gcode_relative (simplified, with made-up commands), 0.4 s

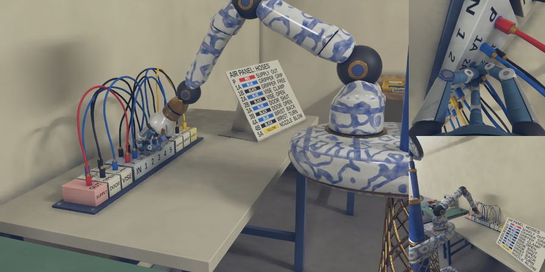R 711 -73 82, 66 -7 -75, 74 -10 67, 2, tips 0 -4 140, 11 2 144, -11 2 144. Base. Camera 110 1279 530, 27 -92 -27, -96 -27 -3

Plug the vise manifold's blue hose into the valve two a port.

G91 G1 X-1.1 Y0.6 Z-2.4 A0.1 B1.1 C0.0 S18.8
M100 (thumb) 0.0 5.3 -3.8
M100 (index) -5.5 -3.4 -7.0
M100 (middle) 5.3 -3.7 -6.8
